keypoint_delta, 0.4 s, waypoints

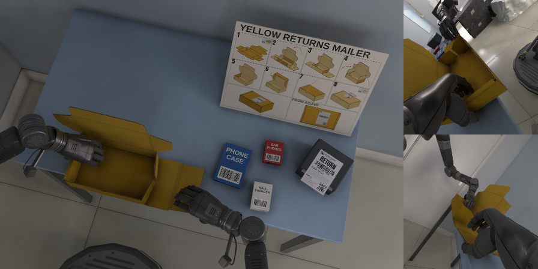R -42 1266 211, -54 79 29, -69 -61 38, 37, tips 15 20 125, 21 72 125, 4 73 125, -13 73 121, -28 76 110. L -348 1282 356, -6 99 11, -96 -9 25, 46, tips 15 -16 124, 21 -75 125, 4 -78 125, -12 -78 121, -27 -80 109. Base. Camera 2082, 1 95 32, 100 -1 0

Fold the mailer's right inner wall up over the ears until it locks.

R455422524507504477502517459t500501500i500500500m500499499r500501500l500500500 L501509499490497503500501500t500499500i501486501m500499500r500500500l500500500 B500501500
